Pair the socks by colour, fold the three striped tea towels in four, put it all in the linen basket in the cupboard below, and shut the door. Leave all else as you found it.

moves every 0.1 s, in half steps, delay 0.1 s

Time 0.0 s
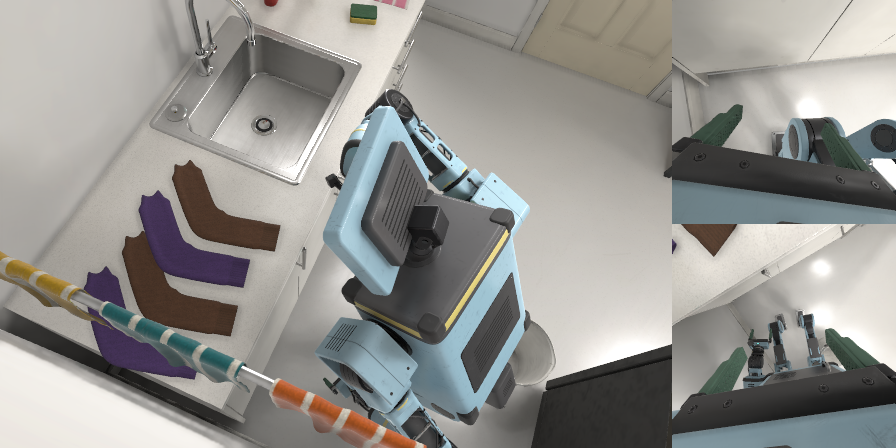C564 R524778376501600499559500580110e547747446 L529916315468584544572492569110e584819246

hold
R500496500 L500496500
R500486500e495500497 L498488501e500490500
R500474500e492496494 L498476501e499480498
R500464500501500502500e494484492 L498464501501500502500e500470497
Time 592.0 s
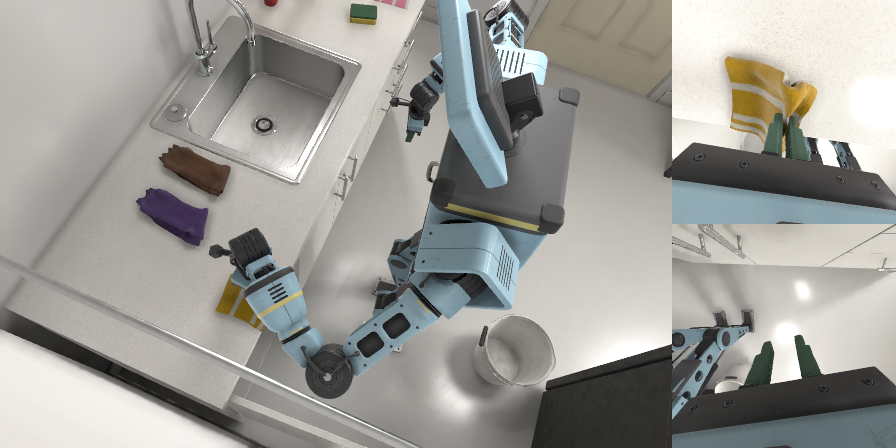C564 R587852506500600500512500599030e635744533 L465799350497600501543500590006e512760289

L497458484502490499500e495468488
L497454484499488498500e491458486
L499452486499486498500e491456489
L501458492499482496500e491462492
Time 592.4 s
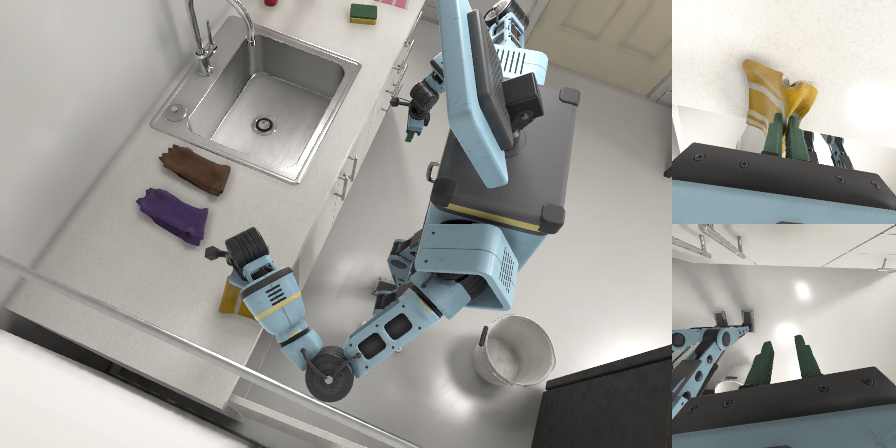C564 R587852506500600500512500599030e635744533 L464790347497600501535500594006e511752286

L499458493499476498500e492464494
L502466496499472498500e493468495
L500466497500470497500e493468495
L500470497500470497500e495470497
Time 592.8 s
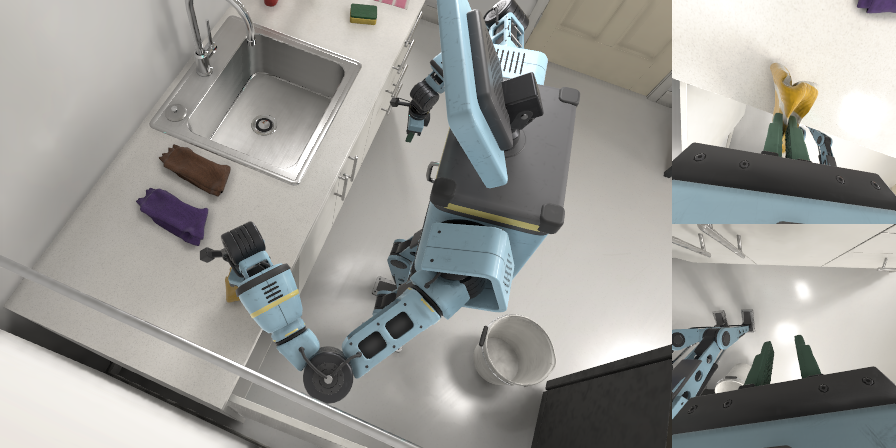C564 R587852506500600500512500599030e635744533 L464781345499600500518500598006e509744285

L502480499499476498500e497482500
L500484500500484500500
L500494500500492500500
L500500500500496500500
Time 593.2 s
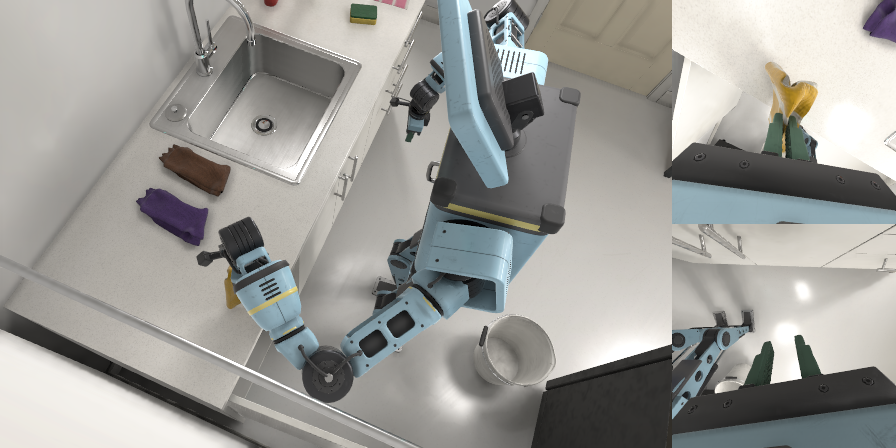C564 R587852506500600500512500599030e635744533 L464777345500600500502500600006e509742285

hold
hold
hold
hold
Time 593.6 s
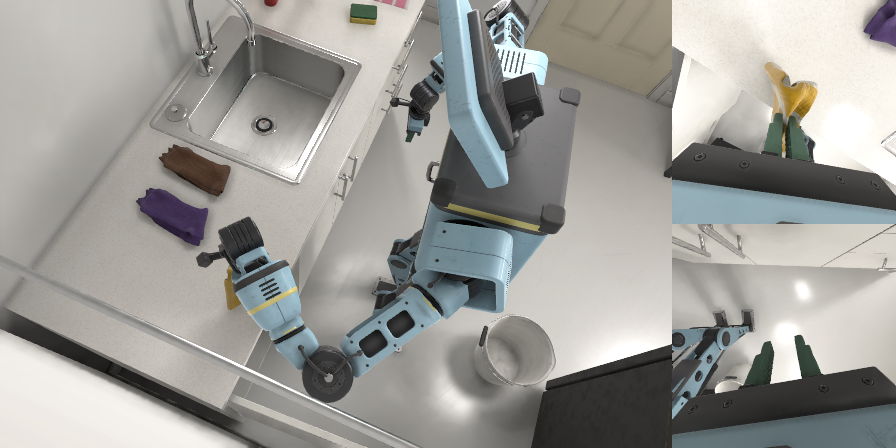C564 R587852506500600500512500599030e635744533 L464777345500600500501500600006e509742285

hold
hold
hold
hold
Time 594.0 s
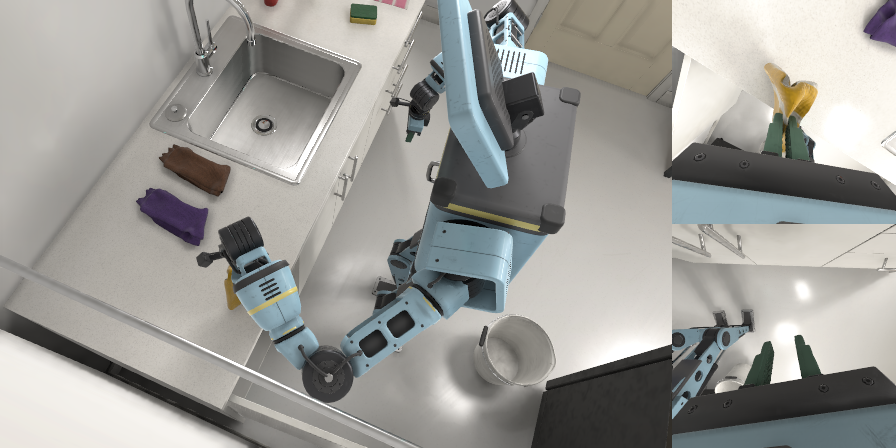C564 R587852506500600500512500599030e635744533 L464777345500600500501500600006e509742285

hold
hold
hold
hold
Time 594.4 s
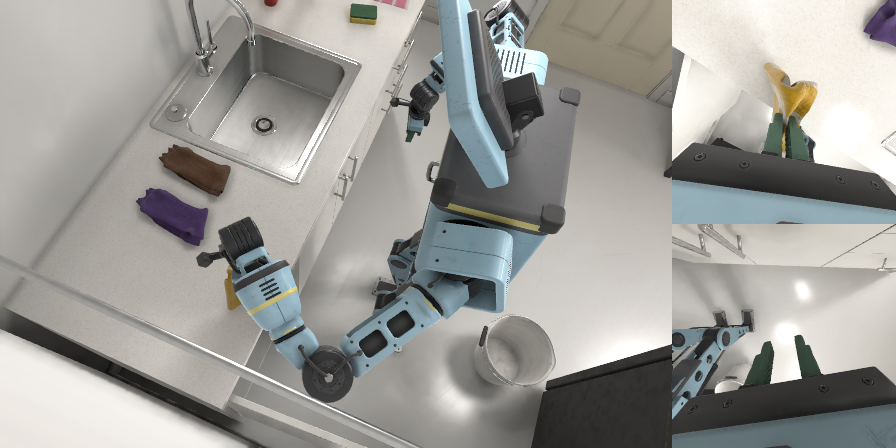C564 R587852506500600500512500599030e635744533 L464777345500600500501500600006e509742285

hold
hold
hold
hold
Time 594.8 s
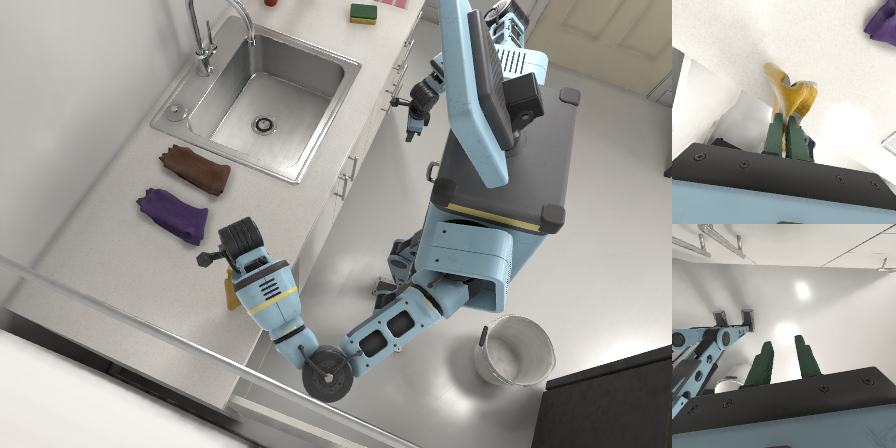C564 R587852506500600500512500599030e635744533 L464777345500600500501500600006e509742285

hold
hold
hold
hold
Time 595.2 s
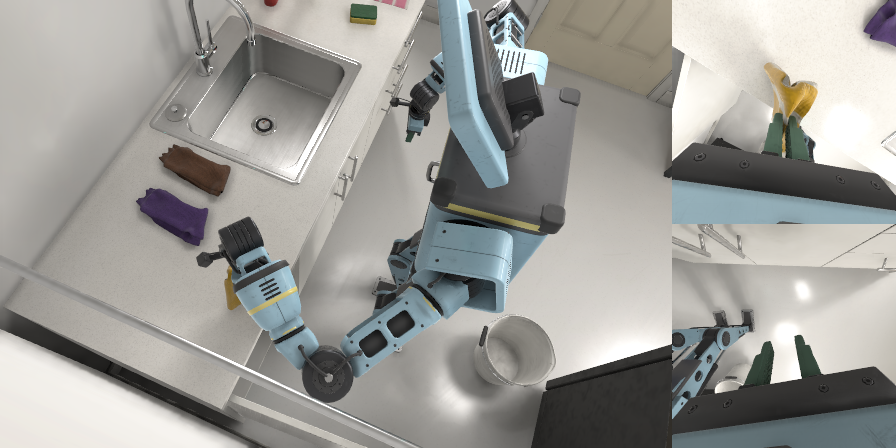C564 R587852506500600500512500599030e635744533 L464777345500600500501500600006e509742285

L500496500502492499500
L501494502503484500500
L501492502503476500500
L503494500503470500500
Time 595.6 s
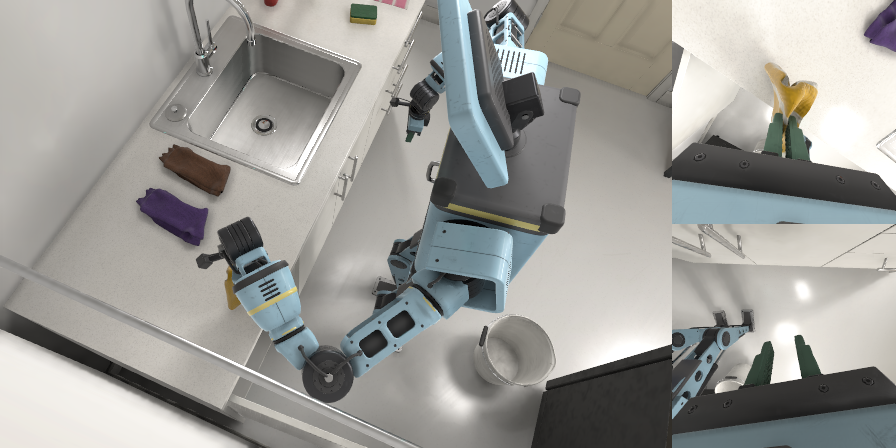C564 R587852506500600500512500599030e635744533 L464776345500600501493499600006e509742285

L504494499504468499500
L507494499504468499500
L509496498504468499500
L510498497504466499500
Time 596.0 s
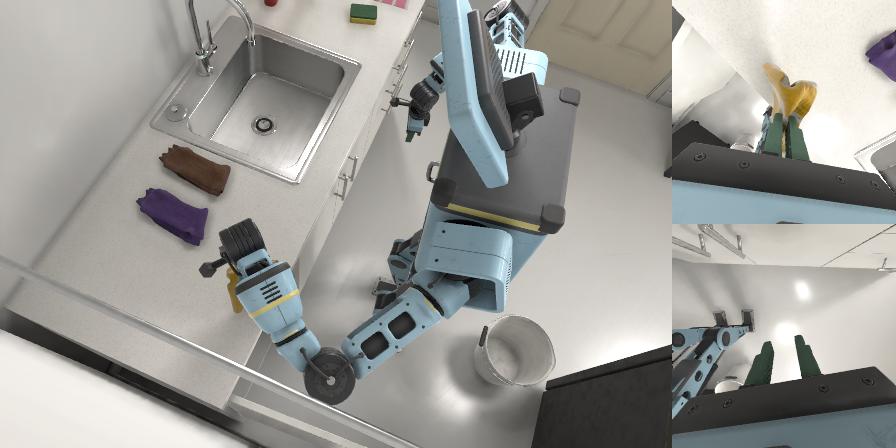C564 R587852506500600500512500599030e635744533 L465775345500600504469496595006e510742283

L512498498503466500500
L512498498503468500500
L513498497504468499500
L516500497504468499500
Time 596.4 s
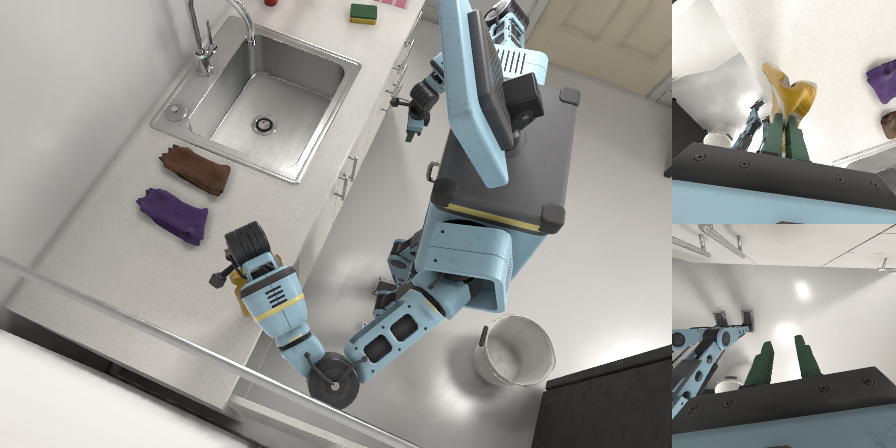C564 R587853506500600500512500599030e635744533 L468775345499600506447494584006e512742281

L526504494500468500500
L538506487497468503500
L556510480494468502500
L572516477496468501500
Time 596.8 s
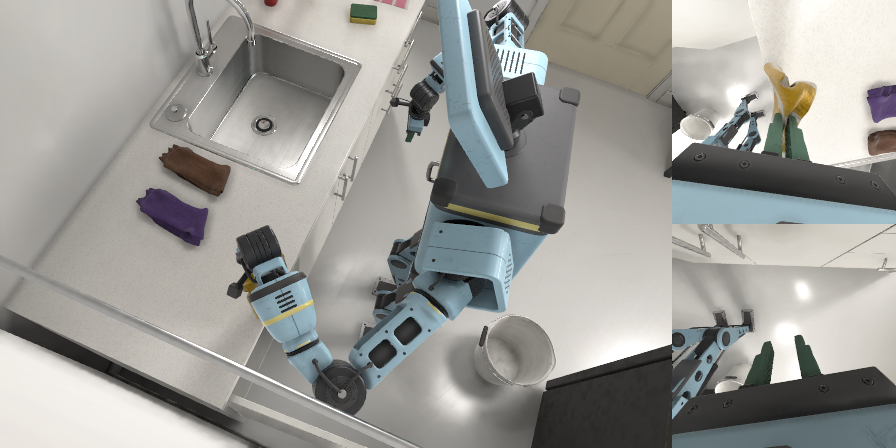C564 R587853506500600500512500599030e635744533 L475775342496600505428494569006e517741275

L579522476496468501500
L576526476494466502500
L563530482494466502500
L548532486496470501500
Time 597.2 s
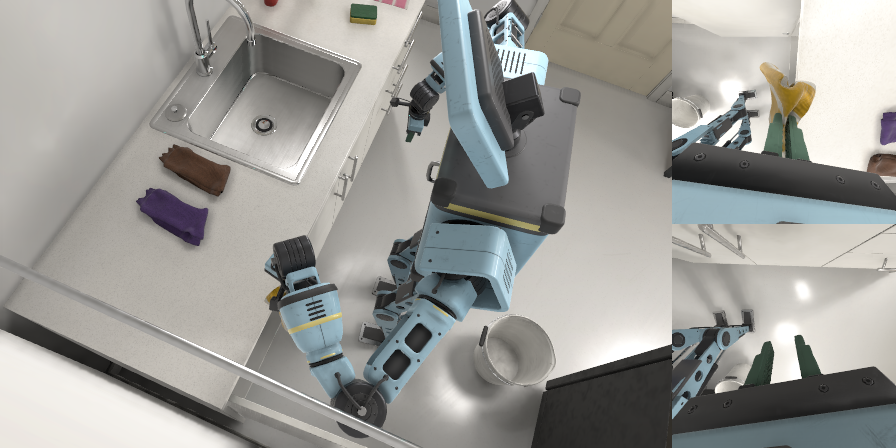C564 R587852506500600500512500599030e635744533 L491781337493600500413494549006e526739267

L529536491498482501500
L516542497
L510552500501498502500
L508562501
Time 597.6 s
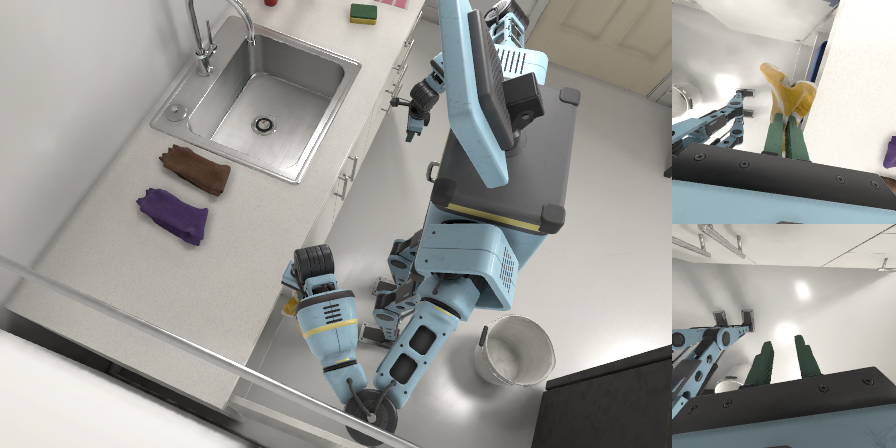C564 R587852506500600500512500599030e635744533 L497789336493600497408494539006e529740265

L508570501e506510498
L506580501501500502500
L503588500
L504596502500500503500
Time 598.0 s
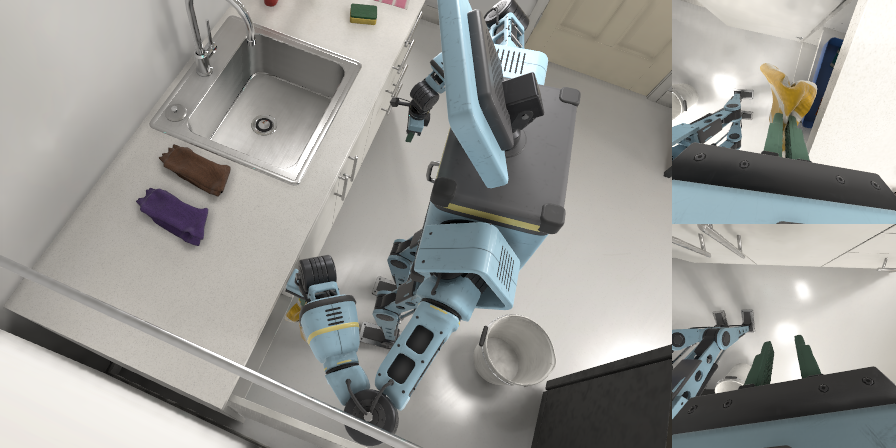C564 R587853506500600500512500599030e635744533 L499806336492600498408493538006e531744265

L504604502
L503604500501500502500
L501584502
L500558500501500502500
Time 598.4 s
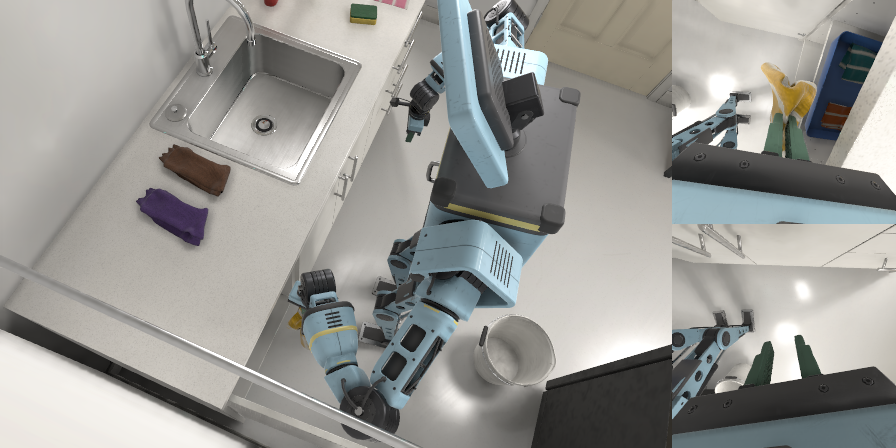C564 R587853506500600500512500599030e635744533 L499828336491600498408492538006e531753268

L500530500
hold
hold
L500500500
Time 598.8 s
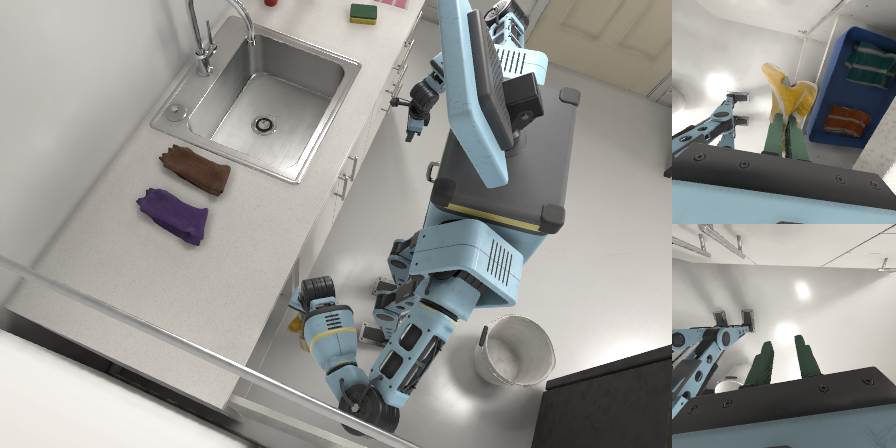C564 R587852506500600500512500599030e635744533 L499834336490599498408492538006e531754269

L500500500
hold
hold
Le512516498
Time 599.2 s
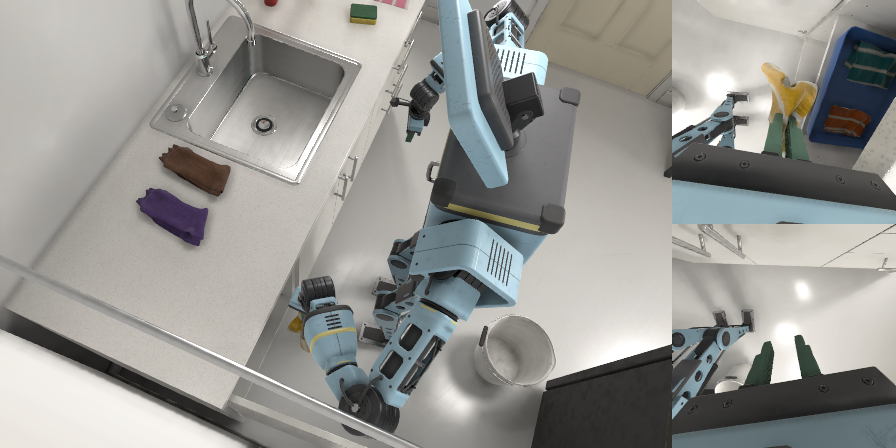C564 R587852506500600500512500599030e635744533 L499834336490599498408492538006e531754269

Le520528499
Le523532499
Le524530501
L498500501e523532502
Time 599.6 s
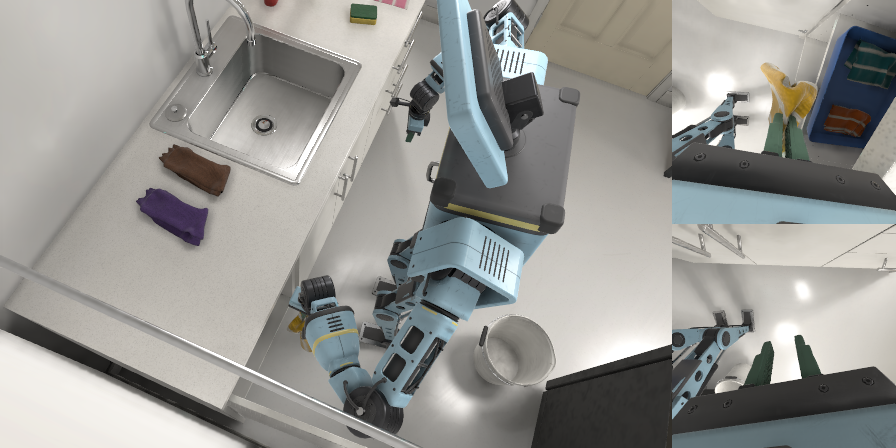C564 R587853506500600500512500599030e635744533 L500834336490600498408492538006e536761269

Le524534504
Le528538506
L500498500500500503500e532540507
L500500500e533544512
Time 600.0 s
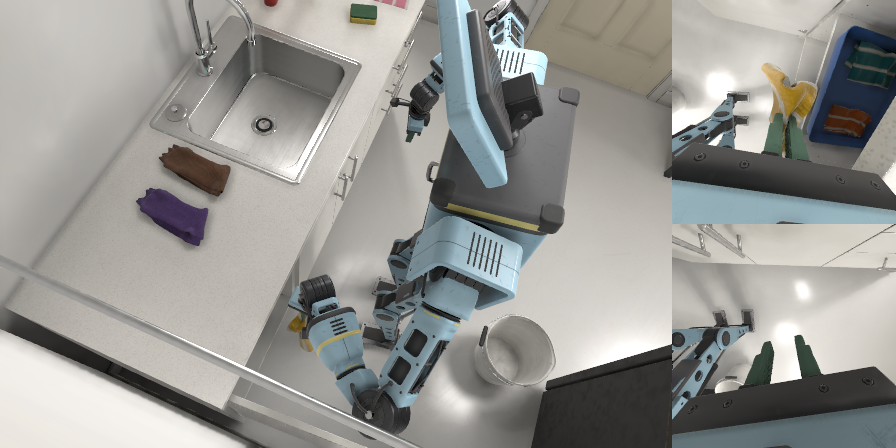C564 R587852506499600500512500599030e635744533 L499834336490599498408491538006e541769270

Le533546515
Le535548520
Le539552525
Le538552531
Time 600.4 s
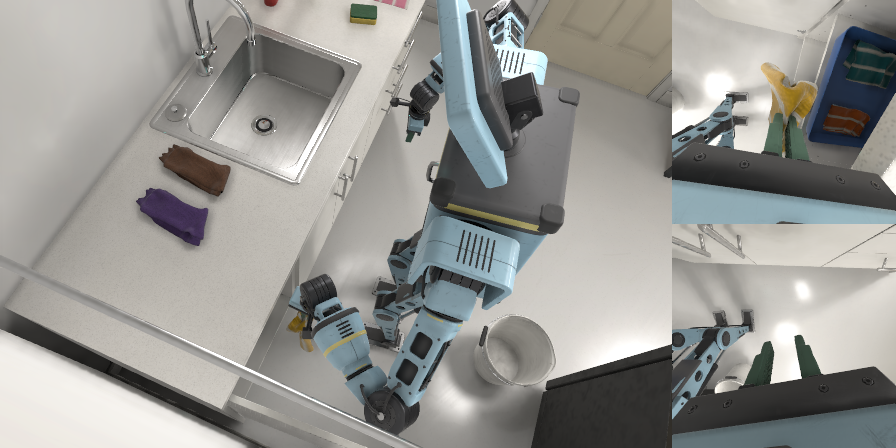C564 R587852506500600500512500599030e635744533 L499834336490599498408491538006e549779274

L500500500e538552533
Le532546533
hold
hold
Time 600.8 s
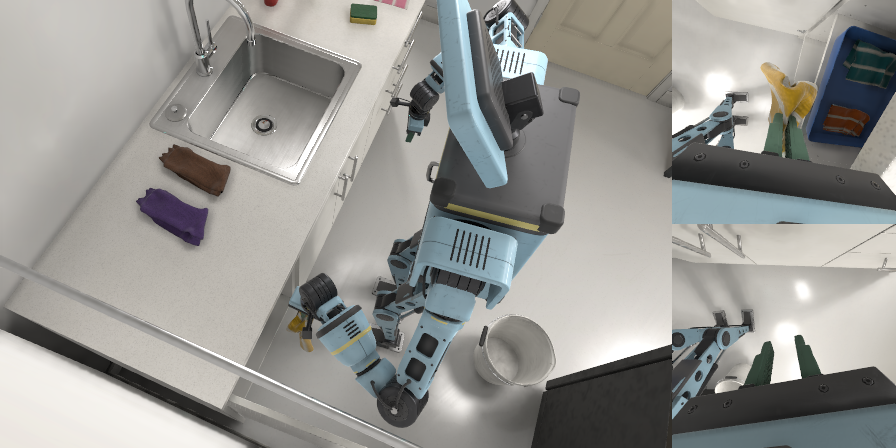C564 R587853506500600500512500599030e635744533 L500834336490599498408491538006e556788280

hold
hold
hold
hold
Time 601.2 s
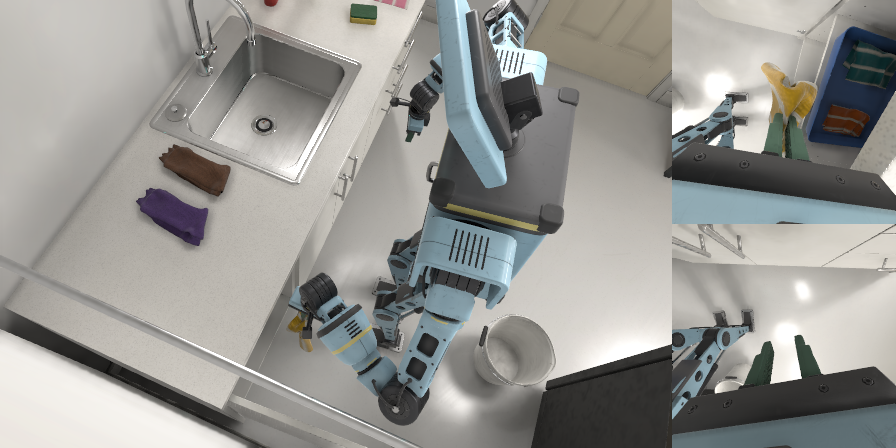C564 R587852506500600500512500599030e635744533 L499834336490599498408491538006e556788280

hold
R503508497499500498500 L502508499e507510505
R506518498497500497500e491510502 L504520499500500497500e510524510
R509530498e484516506 L507534499499498496500e509534511
R506536501500500497500e478522511 L503538497e508542509
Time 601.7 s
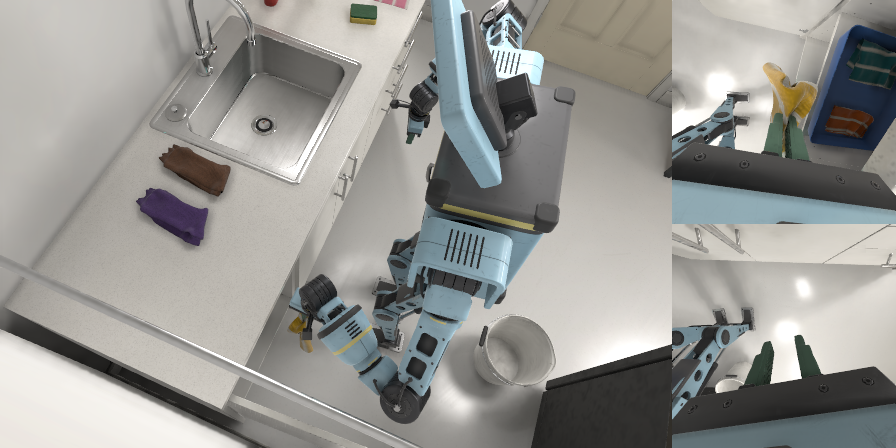C564 R588857505502600499512501599030e634747534 L501839336492600498408493538006e557792281

R502544499e475530510 L502544499500500500500e509550508
R500552500e476538509 L500550500e509554508
R498550501e479538509 L498550501e508554509
R498546501e479534509 L498546501e506552508
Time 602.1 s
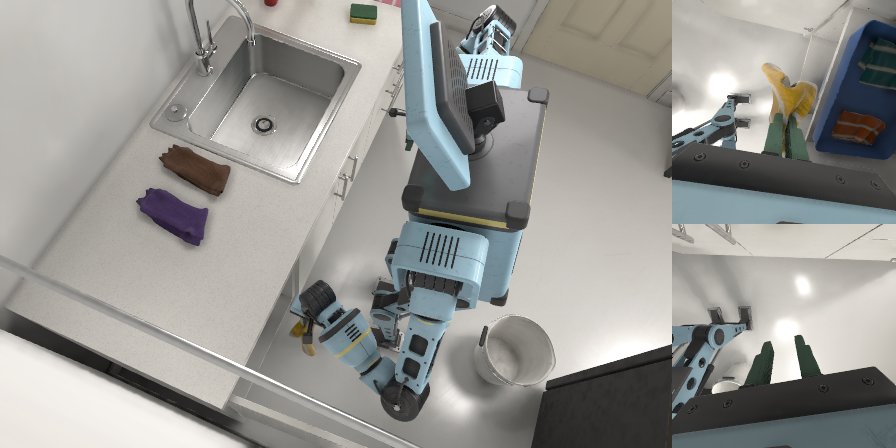C564 R589868505503600499513500599030e629755536 L501850336492600498408494538006e560803283

R497542500e479532509 L497540500e504550507
R496540501e481532508 L497538500e504550507
R498540501e485532507 L498538501e504550507
R498538501e485530507 L498536501e502548506
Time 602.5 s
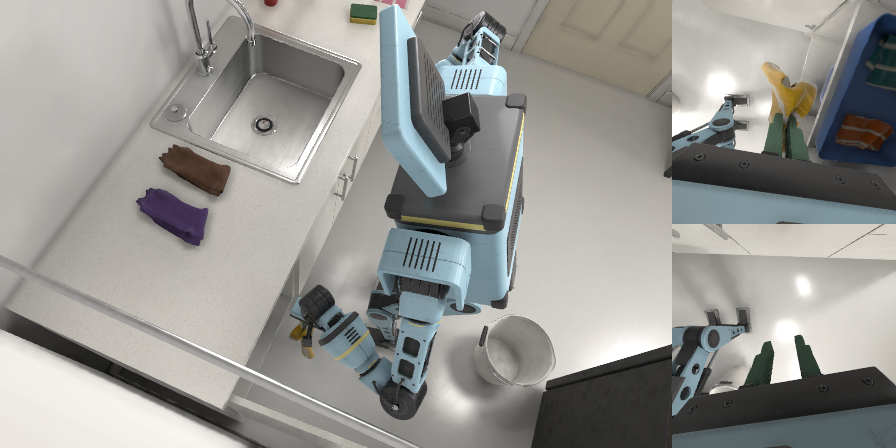C564 R588877505502600499512500599030e625763538 L501859336492600498408493538006e561815285

R497538500501500502500e487532506 L497538500e505546506
R496536501e488532505 L498538501e505544506
R498536501e488530505 L498534501500500503500e505542506
R500536500e488530505 L500534500e505544506
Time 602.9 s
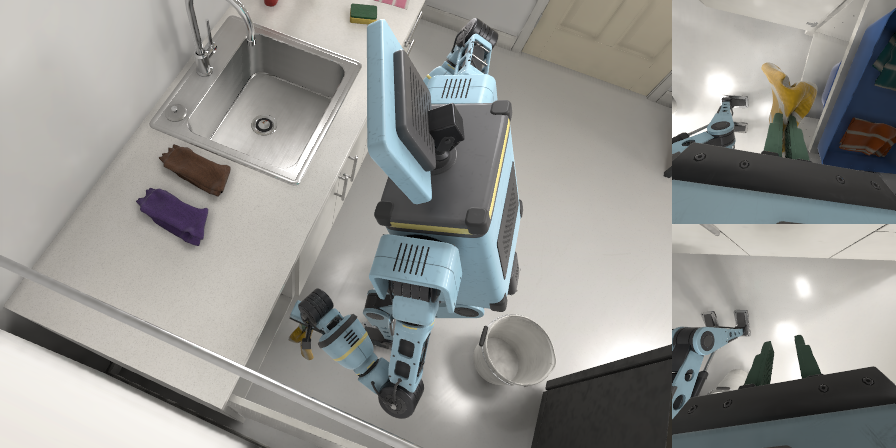C564 R588885506502600500512500599030e622770539 L500867336491600498408493538006e561824286

R497540500e493536504 L500538500e506546508
R500542500498500501500e494538502 L498540501e505548509
R498538501e493534504 L497538500e505546509
R500540500e493536504 L497538500e506546511
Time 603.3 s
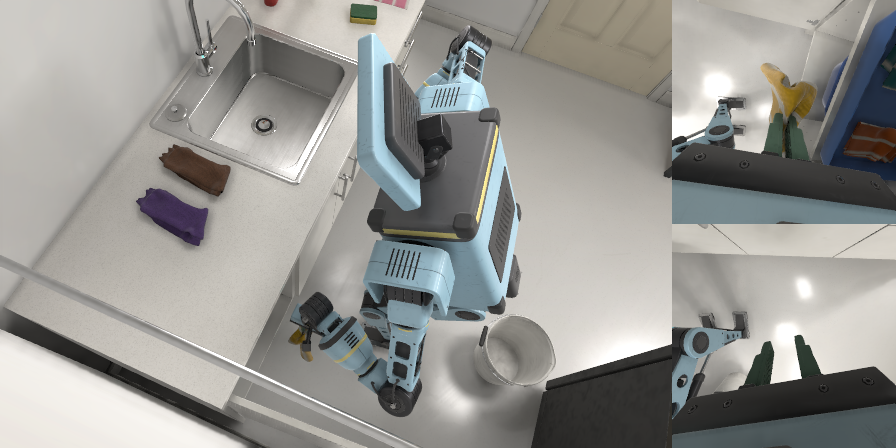C564 R588894506501600499512501599030e620778540 L500875336491600498408492538006e563835288

R496538501501500502500e494538502 L498538501e509544511
R496536501e494536502 L498536501e509542511
R500536500e494534502 L498534501501500502500e509542511
R498536501e493534504 L497534500e510544512
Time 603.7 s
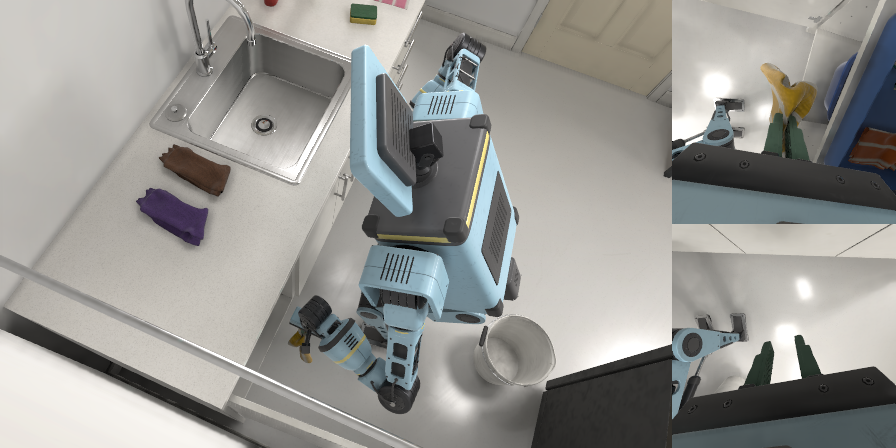C564 R587902506500600500512500599030e619786540 L500883336490600498408492538006e564844290

R500532500e490528503 L499532498e508546516
R496522501e488520505 L500524500e507542518
R497512500e494510502 L498512501e507528518
R500504500501500502500 L498502501e506512513
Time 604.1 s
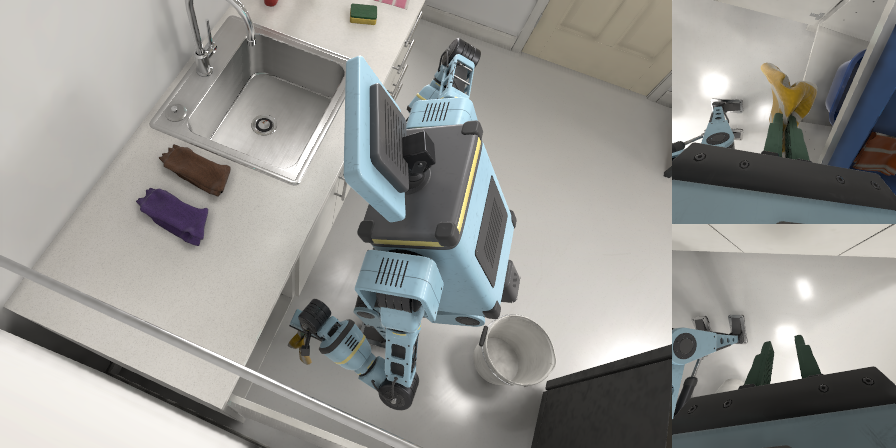C564 R587907506500600500512500599030e617790541 L499888336490600498408491538006e566853294

hold
hold
hold
hold
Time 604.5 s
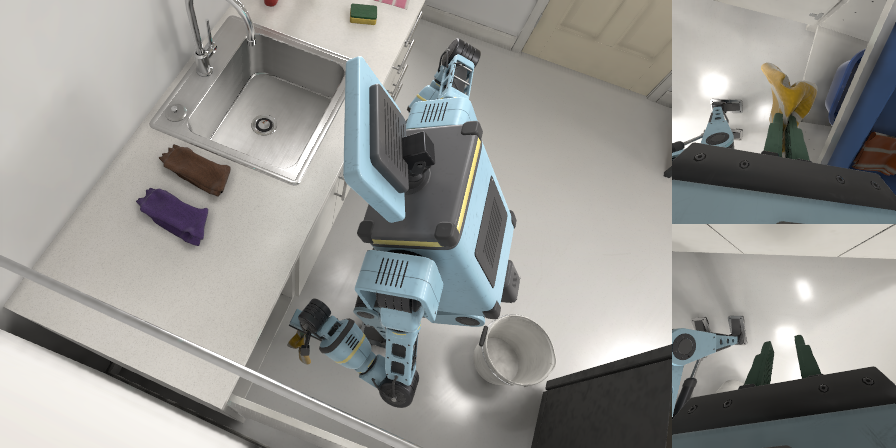C564 R587907506500600500513500599030e617790541 L499888336490599498408491538006e566853295

hold
hold
hold
hold
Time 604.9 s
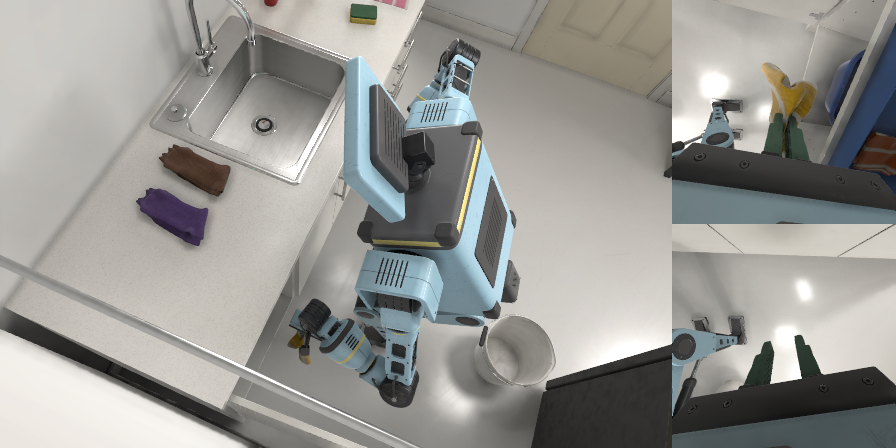C564 R587907506500600500513500599030e617790541 L499888336490600498408492538006e566853295

L497500500501500502500
L488500502504500507500
L480498504506500516500
L468498508509498524500
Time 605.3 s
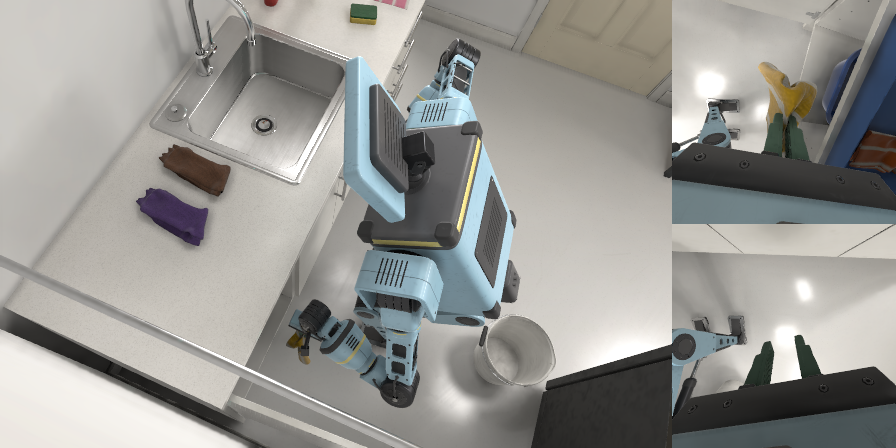C564 R587907506500600500513500599030e617790541 L497888336484599501409485538006e568852294

L456496510513498531500
L451494512514500533500
L446492513514500533500
L445494515514500533500
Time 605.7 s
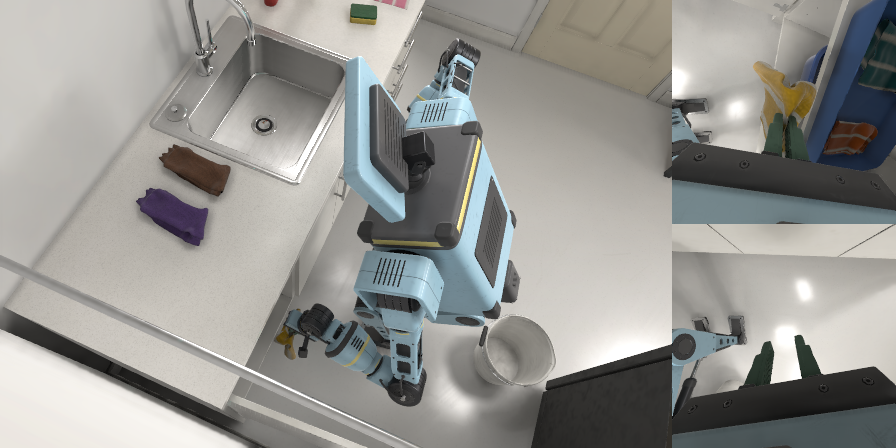C564 R587907506500600500513500599030e617790541 L487887339462592510415461535006e573852296

L445492515512500534500
L443490516512500534500e513506513
L440490516514498533500e503508513
L437492518513500528500
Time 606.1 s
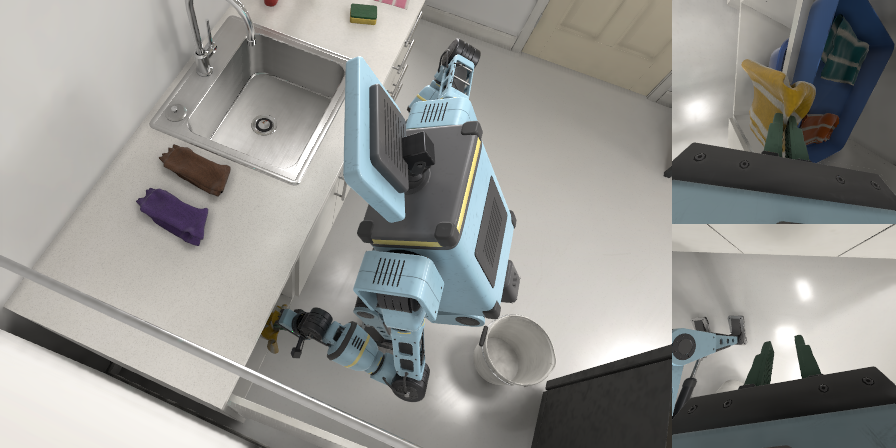C564 R587907506500600500513500599030e617790541 L474885342441579518427438530006e575854299

L436492519512500527500
L433490522510500528500
L430490522509500526500
L429490524510500525500
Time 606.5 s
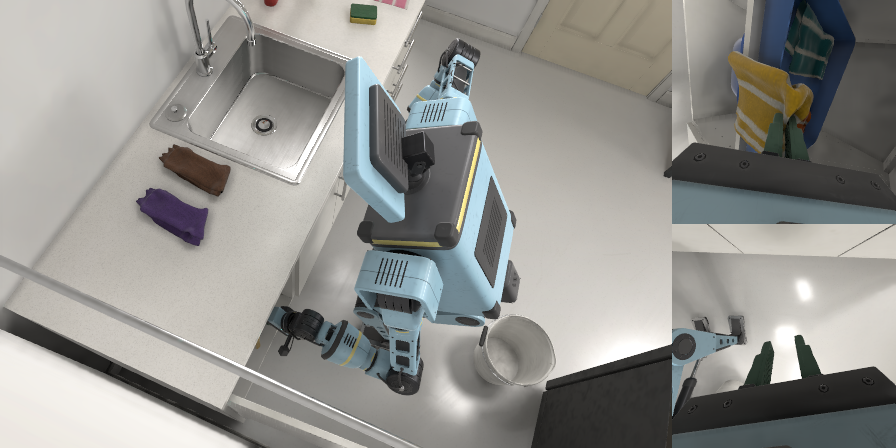C564 R587907506500600500513500599030e617790541 L459883347427564524441423524006e570858305

L432492525511500522500
L435498525506500513500e452514524
L438502525e440512521
L438504525
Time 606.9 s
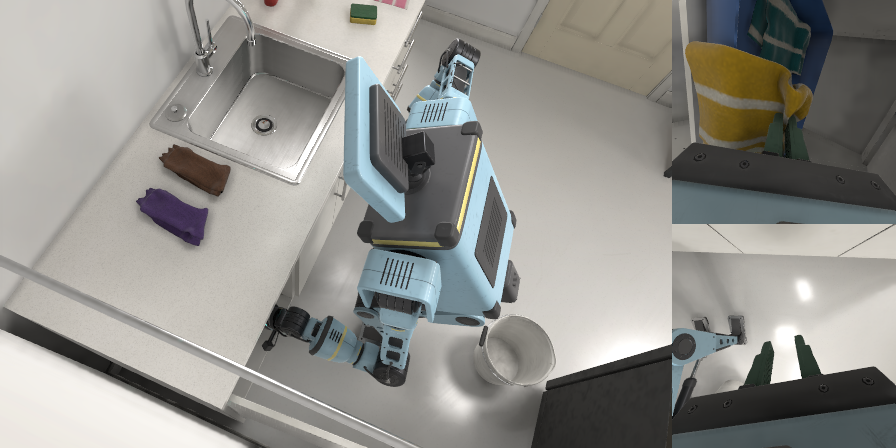C564 R587907506500600500512500599030e617790541 L444883353420554527450416521005e559862310

L438508525
L438510525499500498500
L438510525
L439512524
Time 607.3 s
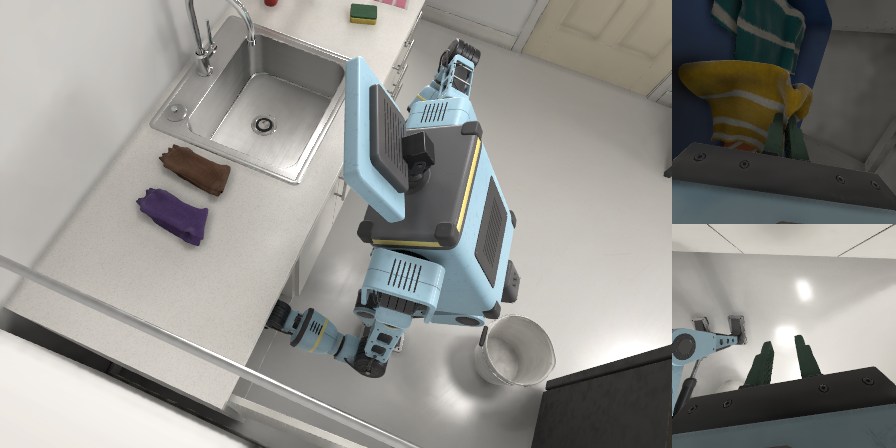C564 R587907506500600500513500599030e617790541 L430885358421555527449417521005e546863317

L443516521500500497500
L445520522498500494500
L445526522495500491500e438490525
L448534522495500491500e439488527
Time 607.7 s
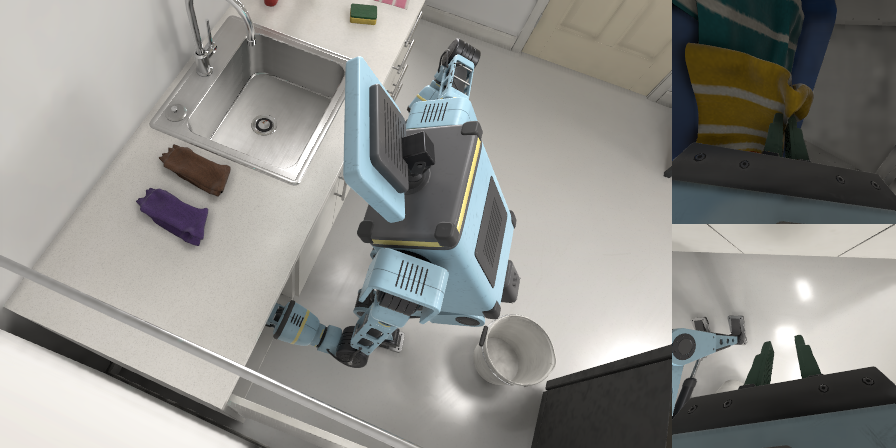C564 R587907506500600500513500599030e617790541 L418889364423559526446419523005e532862323

L451538519497498490500e443486529
L462532516498500491500e456488526
L475522510499500496500e471490519
L488514505499500498500
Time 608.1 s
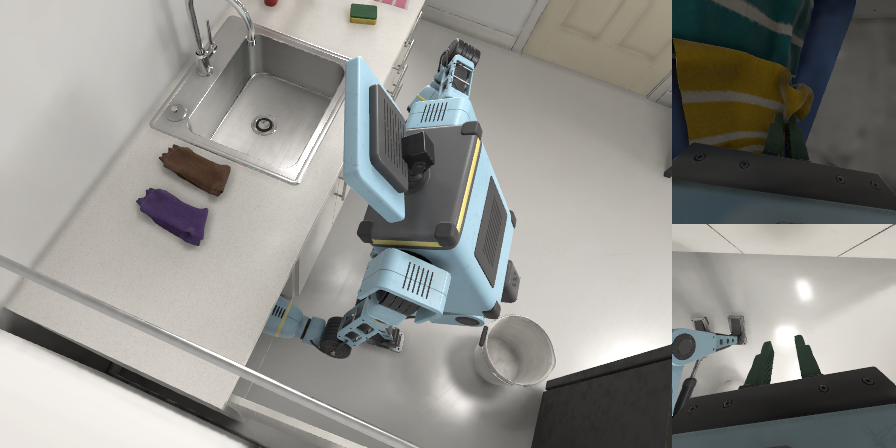C564 R587907506500600500512500599030e617790541 L410896367427564524441423524005e523859329

hold
hold
hold
hold
L498520501499500496500
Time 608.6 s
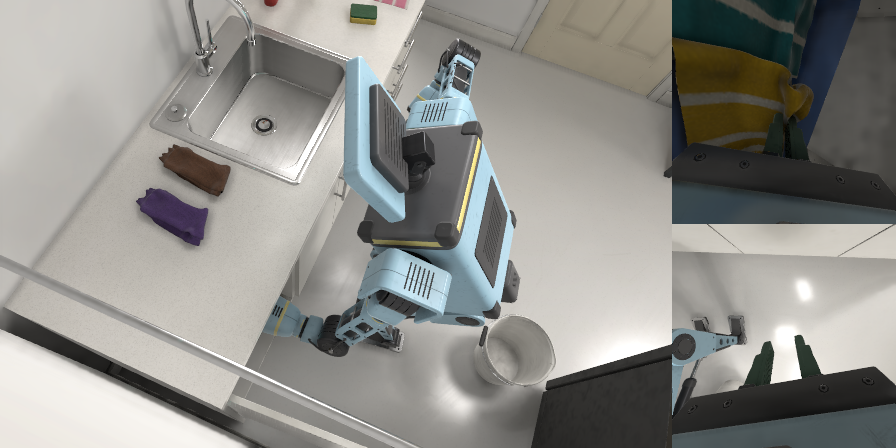C564 R587907506500600500513500599030e617790541 L409897367427564524441423524005e522859329

L497538503498500494500
L498540501495500491500
L502532499495500488500
L502526499494500487500
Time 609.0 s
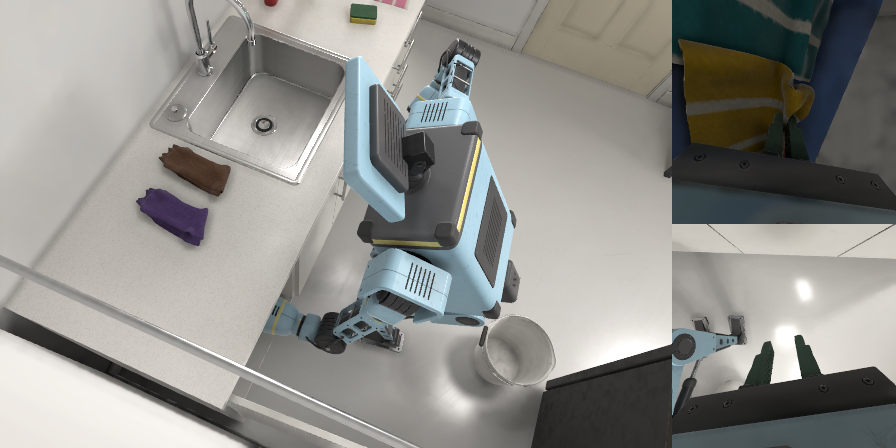C564 R587907506500600500513500599030e617790541 L409905367431569522436428526005e519858331

L502520499494500487500
L503510500
L501504502499500496500
L500500500
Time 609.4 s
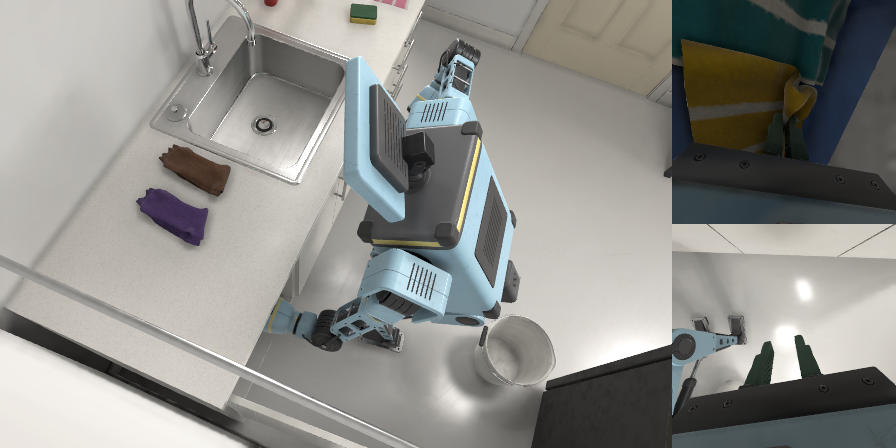C564 R587907506500600500513500599030e617790541 L409907367436574520431433528005e517857332

hold
hold
L497504500498500494500
L496506501495500488500
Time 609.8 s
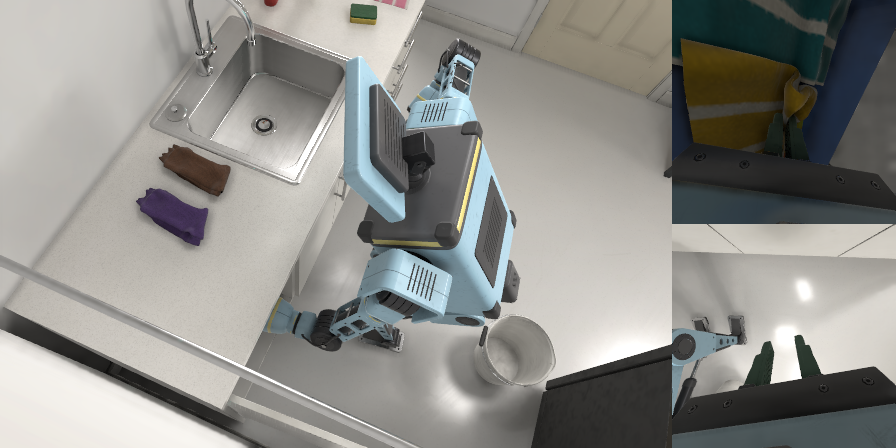C564 R587907506500600500513500599030e617790541 L409908367437575520430434529005e516857333

L494506502494500484500
L494506502493500485510
L494504502495500491508
L493498504499500496513
